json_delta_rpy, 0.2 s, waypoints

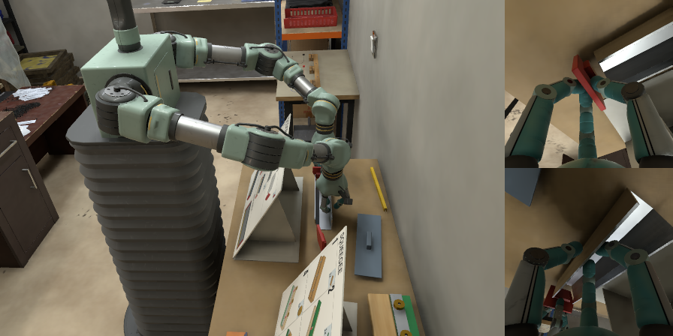R 586 -60 38, 1 21 -98, -100 5 0, 19, tips 0 -18 146, 14 8 147, -15 9 146. L 575 128 49, -2 -8 -100, -3 -100 8, 4, tips 0 10 146, 5 -8 144, -5 -8 143. Base. Camera 470 -1105 909, -10 82 -56, 99 7 -7

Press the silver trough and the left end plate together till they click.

{"right": {"position": {"x": 0.7, "y": 0.6, "z": -2.7}, "rotation": {"roll": 0.0, "pitch": -0.1, "yaw": 0.0}, "grip": 0.07, "thumb": {"thumb_x": 0.0, "thumb_y": 4.0, "thumb_z": 0.0}, "index": {"index_x": -5.0, "index_y": -3.0, "index_z": -1.0}, "middle": {"middle_x": 4.0, "middle_y": -2.0, "middle_z": 0.0}}, "left": {"position": {"x": -0.1, "y": -0.1, "z": 0.1}, "grip": 0.13, "thumb": {"thumb_x": 0.0, "thumb_y": -24.7, "thumb_z": -15.8}, "index": {"index_x": -22.6, "index_y": 18.0, "index_z": -20.7}, "middle": {"middle_x": 21.1, "middle_y": 17.0, "middle_z": -18.7}}, "base": {"forward": 0.1, "left": -0.2, "turn_left": 0.0}}
